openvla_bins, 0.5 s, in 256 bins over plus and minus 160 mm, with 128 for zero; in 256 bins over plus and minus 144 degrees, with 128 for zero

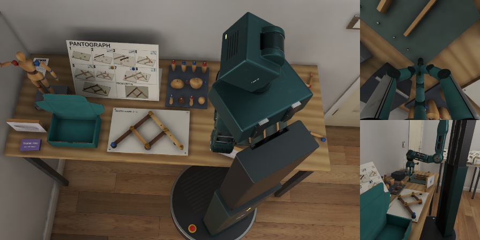R 260 -81 1621, 1 40 92, -98 18 -7, 3, tips 0 -10 152, 8 4 152, -9 5 152. Base. Camera 2328, 0 -40 -92

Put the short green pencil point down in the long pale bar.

114 118 93 129 128 126 0 128 128 128 128 128 128 128 128 128 128 128 128
